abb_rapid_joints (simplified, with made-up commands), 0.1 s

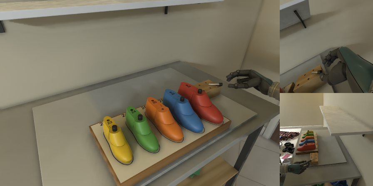R joints 116 137 -128 118 -12 7 140, 378 -472 881, 81 48 -34, 57 -77 29, 26, tips 15 26 125, 24 67 126, 6 67 125, -10 40 66, -21 39 59. Torso joints 570. Base. Camera 167 221 1226, 63 -56 -54, -67 -74 -1
MoveAbsJ [116.4,137.2,-128.0,117.8,-12.2,6.7,139.6], v10, fine, tool0;
g_MoveTo 26.2;
Set_thumb [15.3,25.9,124.9];
Set_index [24.1,67.2,125.5];
Set_middle [6.3,67.1,125.2];
Set_ring [-9.9,40.0,65.9];
Set_little [-21.0,39.0,59.4];
Set_torso [570.4];
Set_base [0.0,0.0,0.0];

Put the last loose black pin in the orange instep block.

MoveAbsJ [117.6,137.3,-129.1,117.5,-12.5,6.9,139.1], v50, fine, tool0;
g_MoveTo 26.6;
Set_thumb [15.4,25.8,124.9];
Set_index [24.2,67.4,125.6];
Set_middle [6.3,67.3,125.5];
Set_ring [-10.2,40.2,65.7];
Set_little [-21.2,38.9,58.8];
Set_base [0.0,0.2,0.0];
